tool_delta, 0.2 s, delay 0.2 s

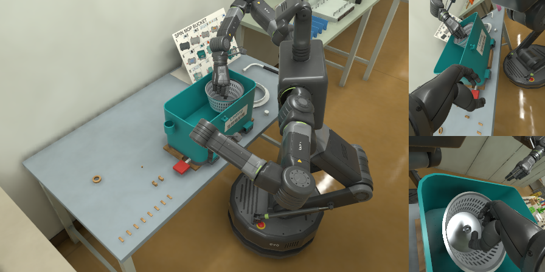R 90 966 1225, 0 100 -1, 6 -1 -100, 20, tips 17 22 107, 17 71 108, 6 44 74, -10 40 63, -22 38 58. L 26 924 840, 0 100 0, -10 0 -100, 40, tips 15 -19 125, 24 -74 125, 6 -74 125, -10 -40 66, -21 -39 59. Base. Camera 1848, 0 71 71, 100 0 0

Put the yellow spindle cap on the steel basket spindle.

R500500488500500500501t500500500i500500500m500500500r500500503l500500501 L500500499500500500499t500500500i500501500r500500500l500500500 B500500500
